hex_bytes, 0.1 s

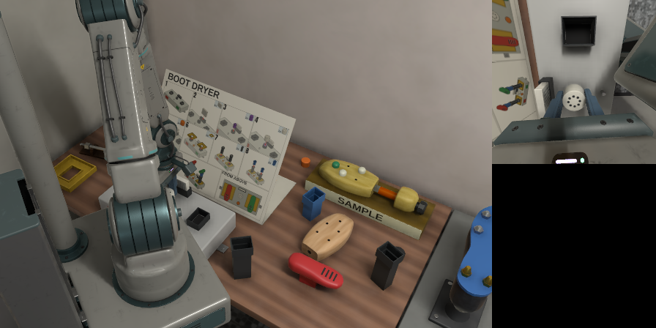R -199 973 920, 0 100 0, -48 0 -88, 40. Base. Camera 1059, 0 68 73, 100 -1 0

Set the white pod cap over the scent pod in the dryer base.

7FC7FE8027FB80BA63AE4800800800
